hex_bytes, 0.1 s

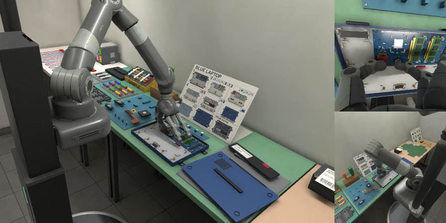R 38 718 1132, 9 99 -10, 64 -13 -76, 18, tips 0 -21 156, 30 125 157, 0 20 160, -30 124 157. Base. Camera 737, 2 47 88, 100 -5 0

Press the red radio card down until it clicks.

7F4801819800800800DEC8007F1800800800800800800800800800800800800800
